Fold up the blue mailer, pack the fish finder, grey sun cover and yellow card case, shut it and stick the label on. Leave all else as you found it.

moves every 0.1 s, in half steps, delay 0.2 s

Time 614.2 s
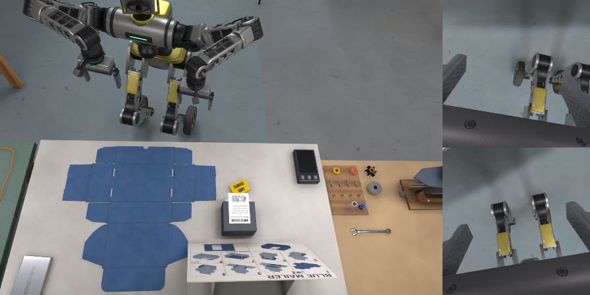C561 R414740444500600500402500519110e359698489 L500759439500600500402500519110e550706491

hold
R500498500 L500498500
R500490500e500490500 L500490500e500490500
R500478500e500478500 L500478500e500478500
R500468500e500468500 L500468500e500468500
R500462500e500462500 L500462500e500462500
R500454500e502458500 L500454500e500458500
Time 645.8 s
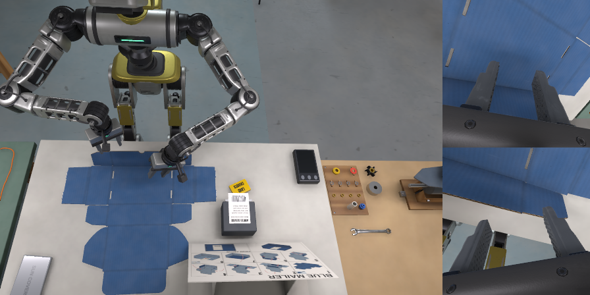C561 R423765389499600498412498453060e355718406 L469767365459590486416457466040e544722419

R468510503498580494500 L540498542508446494500
R480508499492580492500 L540498542508446494500
R484506497490580490500 L540498542506446494500e527492527
R484506495488580488500 L542498544506444496500e525490527
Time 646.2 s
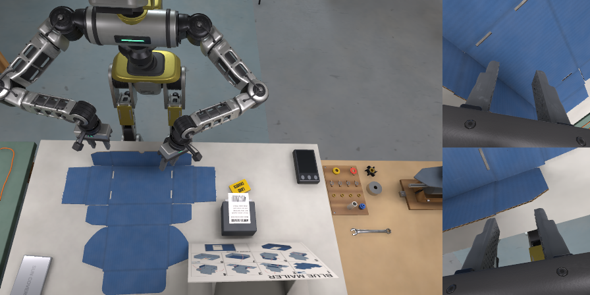C561 R414767390503600497401503514042e346721414 L478766374471593476436462433040e553721426

R482506493488580488500 L540498544506444496500
R482506493490580488500 L540498544508446494500
R482506493490580488500 L542498544508446494500
R482506493490580490500 L540500544506448494500
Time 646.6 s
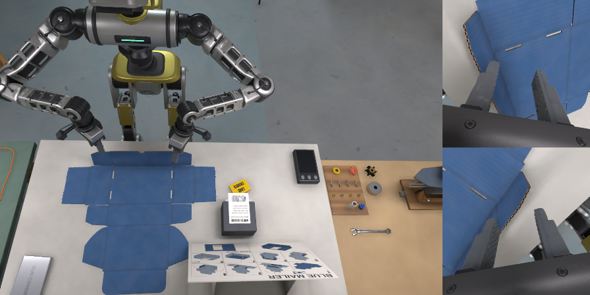C561 R411769389506599486428514568042e340723420 L487766383485595471468468411040e558719432

R482506493490580490500 L533516531504456494500
R482506495490576490500e493512514 L525530517504468496500
R488504496492546494500 L514524509504484498500
R496502498498516498500
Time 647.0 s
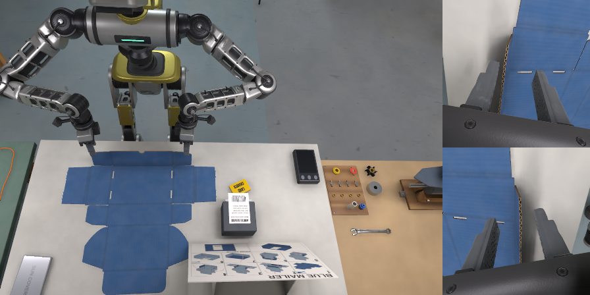C561 R407770388503597476481525595042e338727425 L495768391500596472501472404040e561720436

L500502500500500500500
hold
hold
hold
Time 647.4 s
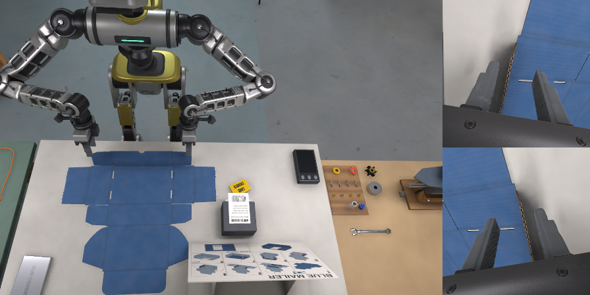C561 R406770387501596473496527596042e338728426 L496770392501596473505473404040e561721437

R500500502
hold
R500500502
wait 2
R500524496494500500500 L500524496496500500500
R500548492490500500500 L500548490492500500500e498512508
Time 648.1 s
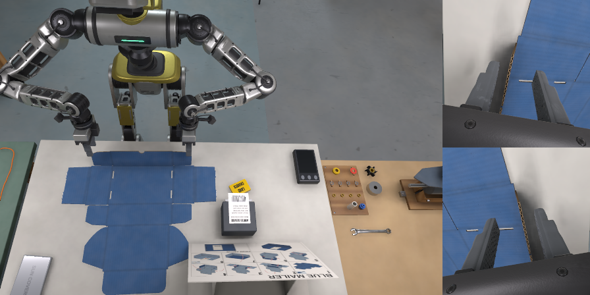C561 R406770387501596473495527596042e338728426 L496770392501596473505473404040e561721437

R502556490490500500500 L502556490490500500500
R502550490490500500478 L502550490490500500480
R502530494 L502530494492500500500
R500508496498500500472 L500508498496500500474
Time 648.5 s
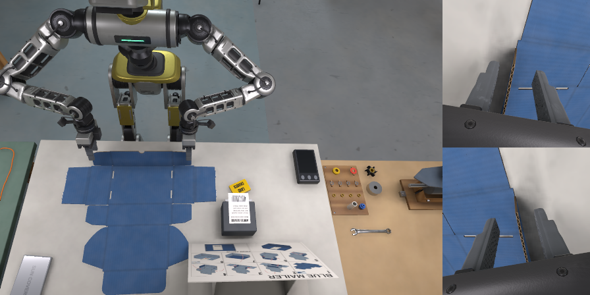C561 R406778386501595468495532595042e338731429 L497778390501595468505468405040e561723439

L500500500
R500498496500494502500 L498500496500504498500
R505494482500468510500 L497494482502530488500
R509488468499442520500 L493488468503558478500
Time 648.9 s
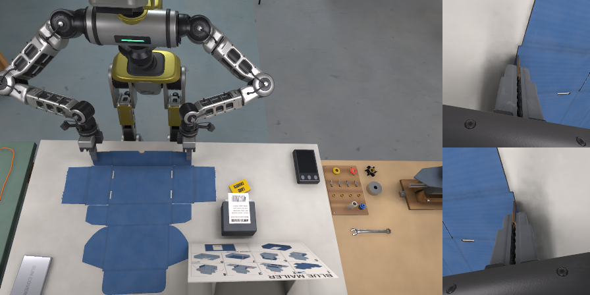C561 R406782385501594466495534594002e338732430 L497782389502594465505465406002e561725440

R517486465499430526500e514476463 L487488463501570474500
R523486467499428526500e518476461 L481488463501572472500
R529488469499428526500e524482461 L475488467501574472500
R533490471499428526500e528484461 L471490469501574472500
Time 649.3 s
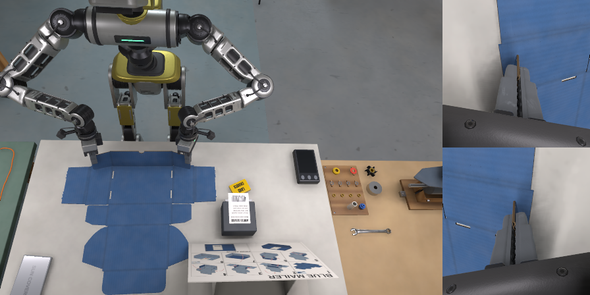C561 R407780379501594466458532585002e340729425 L496780384502594465467468411002e559723436

R537492477499428526500e530484461 L467492475501572472500
R539492482499428526500e531484463 L465494479501572474500
R543494488499428526500e533486465 L461496484501572472500
R542496492499428526500e531484467 L458498488501572472500
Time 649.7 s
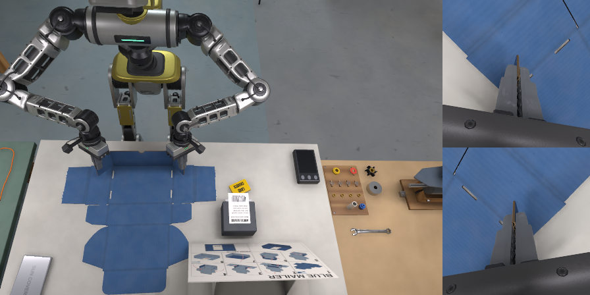C561 R414778373502594466414519548002e345724416 L490777377502594466420481444002e554720427

R542498498499428526500e535482467 L458500494501572474500e469482463
R544500504499428526500e533484471 L458502500501572474500
R542504510499430526500e535484473 L460504506501572472500
R539506514499430526500 L461508512501572472500
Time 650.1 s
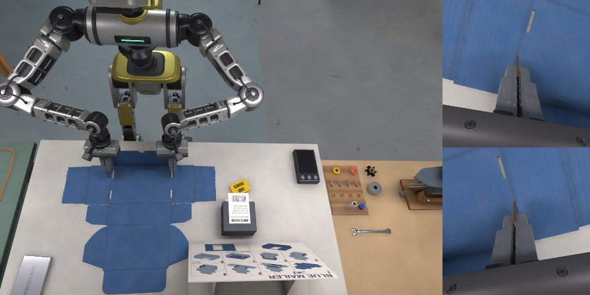C561 R423777371502594465400500494002e352721409 L481776374502594466400500495002e547716418

R535508517499430526500 L465510517501572474500
R533510523499430526500 L467510523503572474500
R527510527499428526500 L473512527501572472500
R523512531499428528500 L475514531501572472500e475484481
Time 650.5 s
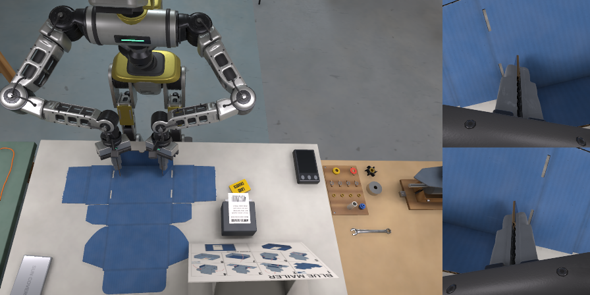C561 R431778374502594465420481443002e360718404 L472777376502594465414519548002e540713412

R517514533499428528500 L481514533503572472500e479482483
R513514533501432526500 L487514531503566474500e481484485
R505508520501458516500 L493510520501540484500
hold
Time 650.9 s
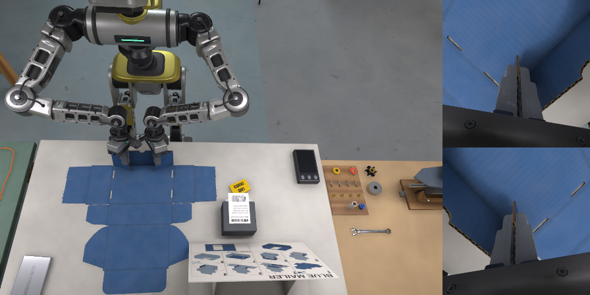C561 R437780381502594465467467412002e365715400 L466780382501594465458532585002e535710408

hold
R502504502502498500500 L500504502502502500500
R496500490502522490500e496498502 L506500490502478508500
R491494476503550480500e486506507 L513494475501450520500
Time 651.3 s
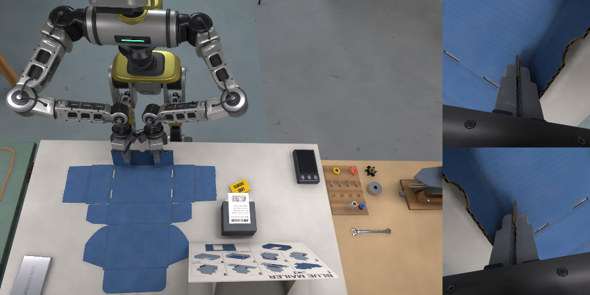C561 R438780383502593464483465408004e366714400 L465780384502593464473535590003e534709407

R481490463503566476500e477514513 L521490465499434524500
R475488465503570474500e473516515 L527490469499430526500
R471490469501570474500e471514517 L531490473499428526500
R469492473501570474500e471516519 L535492477497430526500
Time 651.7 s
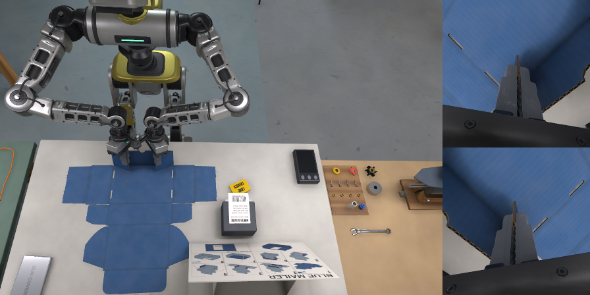C561 R436779379502594466451471418002e364715401 L468779380502594466443529577002e536711409

R465492477501570474500e469514521 L539494482497430526500
R463494480501570474500e469514521 L541496486497430526500
R461496484501568476500e467514523 L542498492497428526500
R462498490501564478500e471514523 L540500496497434524500
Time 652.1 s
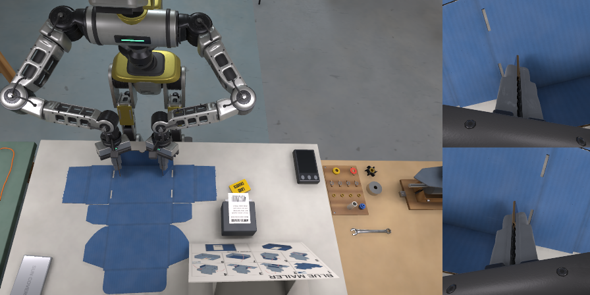C561 R430777373502594466412486456002e358718405 L474777375502594466408515536002e542714414

R476498495501540486500 L524500497499460514500
R492500498500512496538 L510502498500486504538
hold
L500500500500498500500
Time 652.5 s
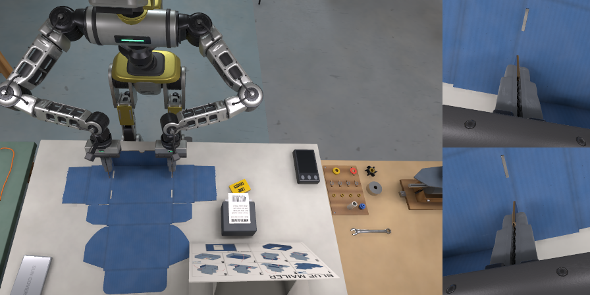C561 R422777371502594466400501498002e352721409 L482776374501594466400499494002e548716419

hold
hold
hold
hold
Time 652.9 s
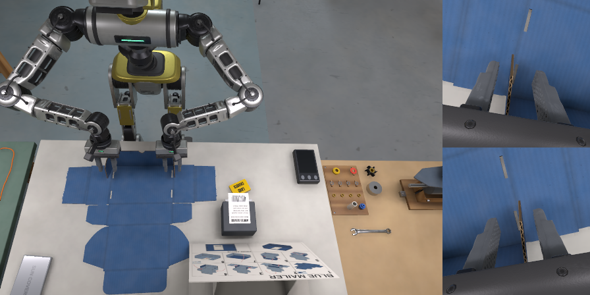C561 R422777371502594466400501498040e352721409 L482777374502594466400499492040e548716419

R498452498 L504452498
R488412494 L514412495
R453430482 L549430486
R419472469 L583470477
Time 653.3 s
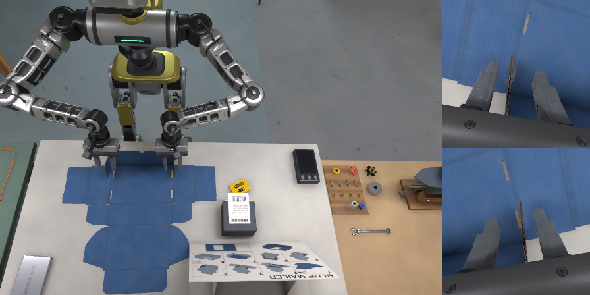C561 R422769370502594465400501498040e352719409 L483769373502594465400499492040e548715419

R402496460e436474545 L601496472e558476554
R400510460502500500540 L605510470502500500540e548482554
R409530466510500500540 L595530476510502500540e530492539
R427552475522498499540 L577554485522502503540
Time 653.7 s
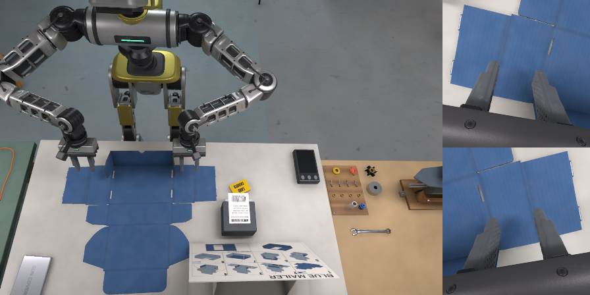C561 R404764363502594466400501498040e341713415 L501764368502594466400499492045e558708427

R456582492542496498534 L544582498542504506530
R486594507554494498500 L514594509554506508500
R500562508538494498500 L500562508536504505500
R500520506 L498520504512502502500
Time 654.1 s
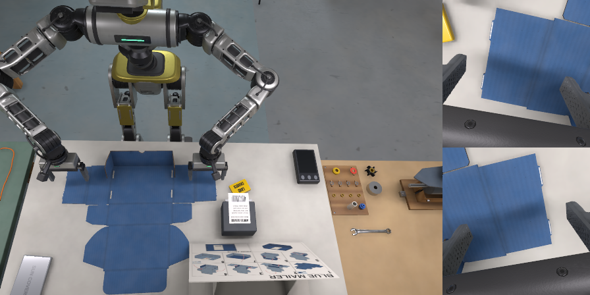C561 R391778360504599489400503496110e338713418 L515778366498599489400497494110e560709430

hold
hold
R504526498 L498524500
R508546500 L494546502
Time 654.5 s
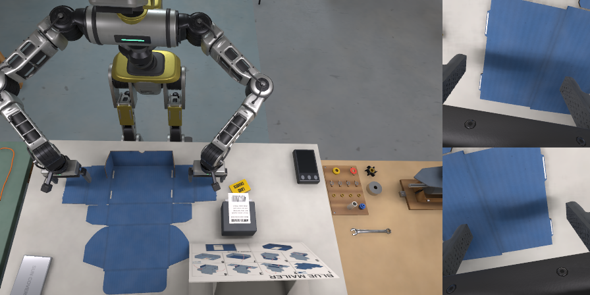C561 R391783361505600500400505494110e342716415 L514783367495600500400495495110e556712426

R510544500 L490546504
R512530500 L490530502
R516516501 L486516499
R518504501 L482504499
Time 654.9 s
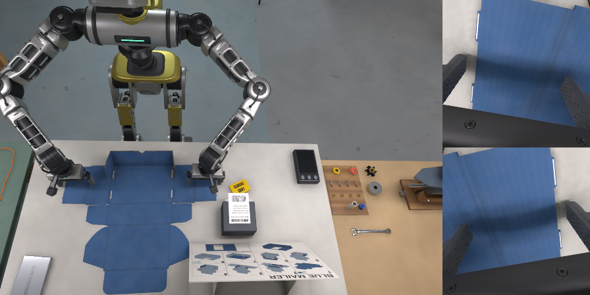C561 R393791361505600500400505495110e344719414 L513791367496600500400496495110e554716425

R516504501 L484504499
R510502500 L490502500
R508498500 L494498500500500504500
R506492500 L494492500
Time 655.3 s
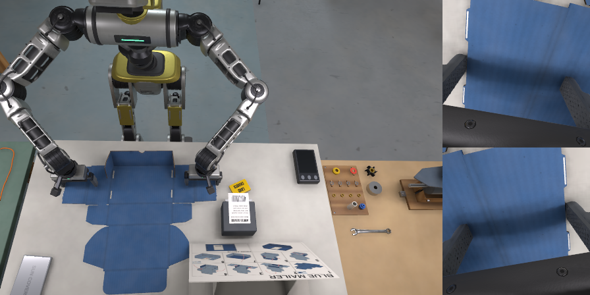C561 R395792361503600500400503495110e346721413 L511792367497600500400497495110e553717424

R506486500 L494486500
R506484502500498498500 L494484500
R506490504500494498500 L494490502500506502500
R506496504498490498500 L496496504498510502500
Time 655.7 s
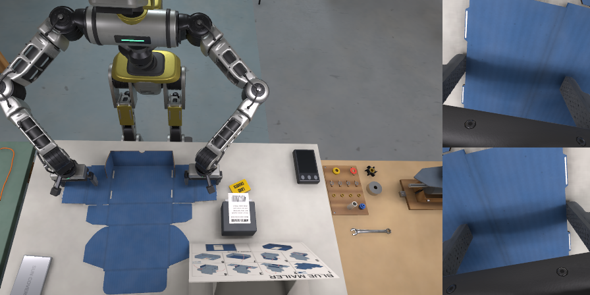C561 R395790361503600500400503495110e346720413 L511790367497600500400497495110e553716424

R504500502484492497500 L496500504484508501500
R504502500470498495500 L496502502470502501500e529492529
R506502502464500495500e463496533 L496502502464500503500
R506500500466500495500 L494500500466498503500
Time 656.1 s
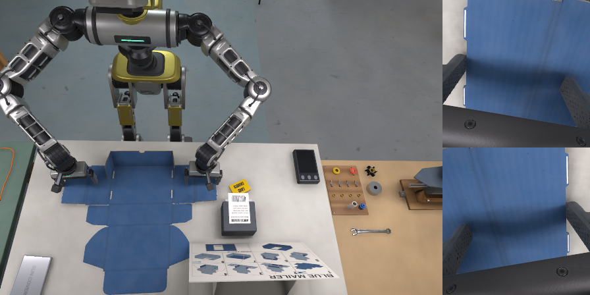C561 R395790361504600492401503490110e344720415 L511790368497600492400497499110e555716426

R506498498478506495500 L494498498480494501500
R508496496492510496500 L492496496492490502500
R508488496500506496500 L492488496500494504500
R510478500504500494500 L492478498502500508500
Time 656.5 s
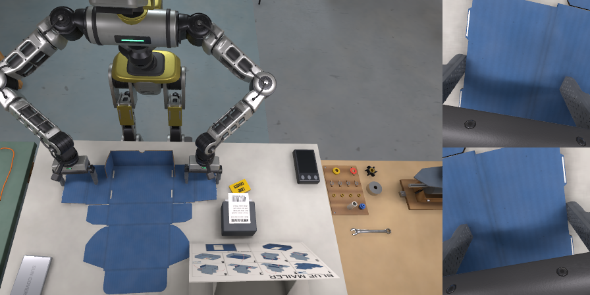C561 R395790361505596473400503493110e338720421 L511790368498596473400497496110e560715432

R514464503504498492500 L488462500502502508500
R518452501504498490500 L482452499504500508500
R524442501504498490500 L474444499506500510500
R532438501506500490500 L468438499506502510500
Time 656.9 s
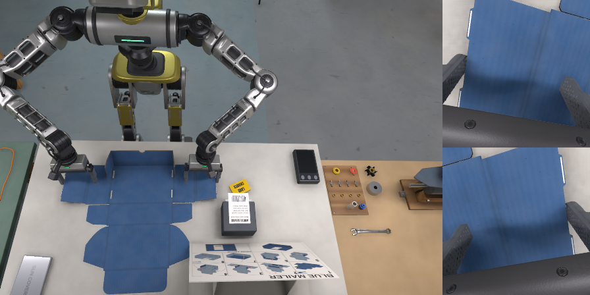C561 R396784361508597475400506495110e337718420 L510784367495596474400494494110e561714432

R542434504506500490500 L458434498506502510500
R552432504506498488500 L448432496506502512500
R560434504506498488500 L440434496504502512500
R564440503506498490500e529480467 L436440495504502512500e479482467
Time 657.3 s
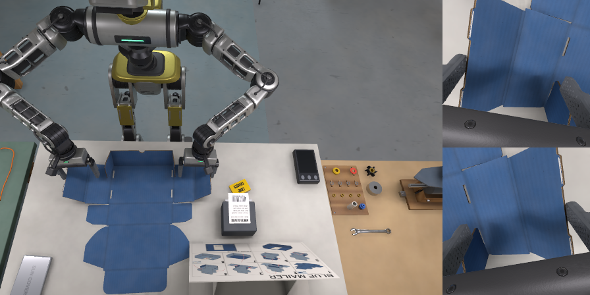C561 R402771362513597479401513495110e338715418 L503770367489597478401488494110e560710430

R570448503506498490500 L430448495506502510500e471486463
R574458503506498490500 L426458497506502510500e466492461
R578470505506498490500 L422470497506502510500e462496460
R576480505506498490500 L426480495506502510500e459500462
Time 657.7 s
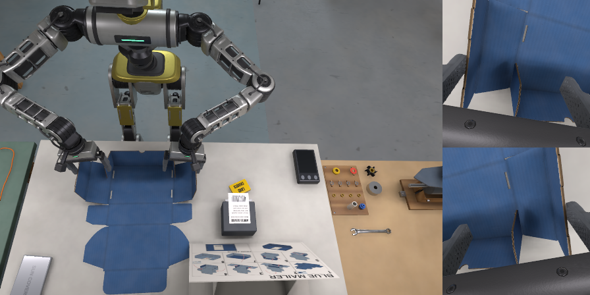C561 R417758362520597484402520495110e344711411 L489758366482597482402480495110e555707423

R548490502 L452490496
R510500500 L490500500
R466514499502500506500 L532516501504500494500
R434530495506498512500 L564530503506502488500
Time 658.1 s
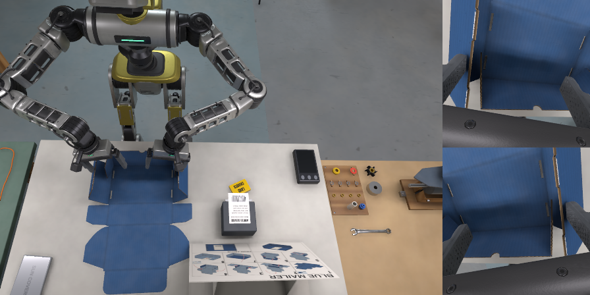C561 R429754363525596488403524495110e353711405 L476754365477596485403476495110e548706416

R418544495505498516500 L582542503505502484500
R416550495501500518500 L588550506503500484500
R416556495499500518500 L586556505503500482500
R422554495499500516500 L578554505501500482500
